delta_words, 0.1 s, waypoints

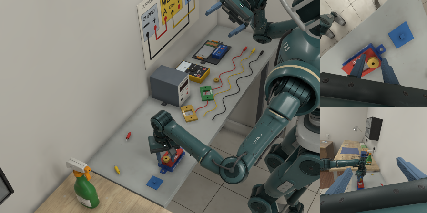R 155 757 1260, -75 7 -65, -62 -40 67, 110. L -77 1166 973, 0 100 0, -99 0 -15, 39. Base. Camera 1214, -6 67 74, 100 9 0

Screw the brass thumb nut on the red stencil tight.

L away 1 cw 1 B500500500
